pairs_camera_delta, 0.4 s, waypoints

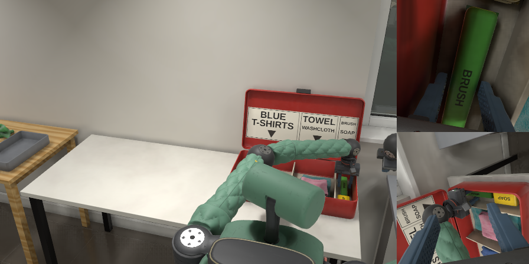R 736 116 1543, 24 33 91, -20 94 -29, 59. L 719 261 1935, 2 90 44, -95 -12 30, 39. Base. Camera 1146, -3 -90 -44

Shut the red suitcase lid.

R: position x=+0 y=+0 z=-1 | L: position x=-3 y=-66 z=-32 rotation rx=+0.2 ry=-0.3 rz=-0.5 | base forward=+0 left=+0 turn_left=+0.0
